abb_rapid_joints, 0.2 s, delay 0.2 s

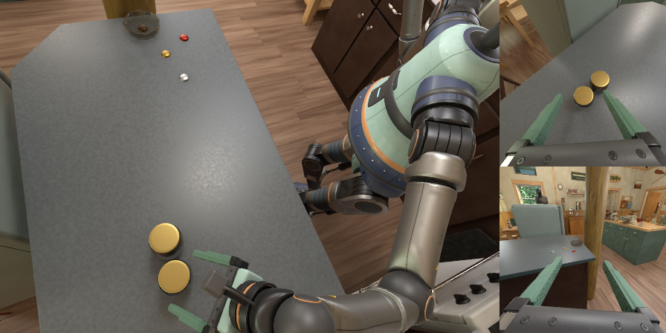R joints -13 24 57 141 -91 74 -18, 366 -334 1149, 89 43 -17, 42 -91 -9, 80. L joints -22 73 59 84 -99 86 -19, 391 643 1122, 63 2 -77, 4 -100 0, 80. Torso joints 392. Camera 373 647 1633, 1 -44 -90, -91 -38 17
T_ROB_R: MoveAbsJ [-13.0,24.2,57.0,141.1,-90.7,74.4,-18.0], vmax, fine, tool0;
T_ROB_R: g_MoveTo 80.0;
T_ROB_L: MoveAbsJ [-21.8,72.8,59.5,84.1,-99.2,85.9,-18.5], vmax, fine, tool0;
T_ROB_L: g_MoveTo 79.5;
Set_torso [392.4];

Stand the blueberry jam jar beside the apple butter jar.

Stop;
